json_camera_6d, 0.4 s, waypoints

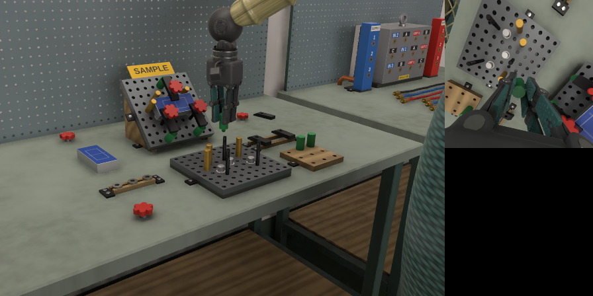R 4 -87 1215, -2 93 37, -81 -23 54, 20. Base. Camera 489, 3 -93 -36
{"arm": {"position": [0.004, -0.087, 1.215], "rotation": [-0.588, 0.290, -0.756, -0.809, -0.228, 0.542], "gripper": 0.020}, "base": [0.000, 0.000, 0.000]}

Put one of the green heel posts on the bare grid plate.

{"arm": {"position": [-0.025, -0.041, 1.226], "rotation": [-0.579, 0.290, -0.762, -0.815, -0.226, 0.533], "gripper": 0.000}, "base": [0.000, 0.000, 0.000]}
